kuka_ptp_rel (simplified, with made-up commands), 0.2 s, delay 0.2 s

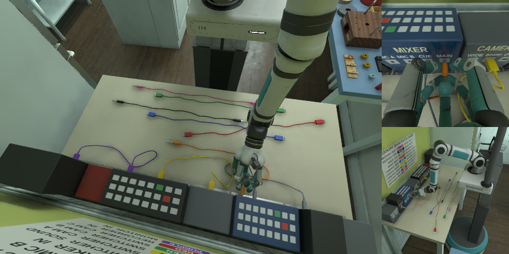R joints -29 63 113 32 -52 141, 610 189 62, 82 -2 -57, -48 -58 -66, 23, tips 0 -28 146, 27 -9 147, 3 10 144, 12 -17 93, -11 0 144. Torso joints 856. Base. Camera 708 59 735, -39 -15 -91, -21 97 -7

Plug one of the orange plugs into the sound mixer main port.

PTP_REL {A1 -0.14, A2 0.01, A3 0.42, A4 -0.03, A5 -0.36, A6 0.27}
GRIP(8.0)
SET_base({forward 0.3, left 0.0, turn_left -0.04})
